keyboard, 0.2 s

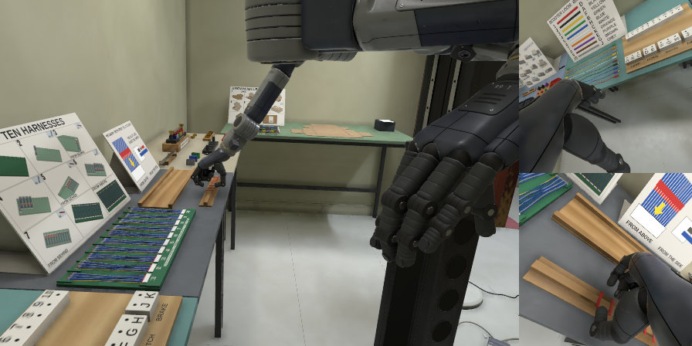R -149 392 1120, 0 100 0, -100 0 3, 20, tips 17 23 106, 17 71 108, 6 43 74, -10 40 66, -21 39 60. L 169 136 296, 0 100 0, 94 0 33, 96, tips 15 12 123, 21 -106 124, 4 -106 125, -13 -107 122, -28 -104 102. Base. Camera 411, 1 28 96, 100 -4 0

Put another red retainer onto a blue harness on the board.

R> a1 f4 s1
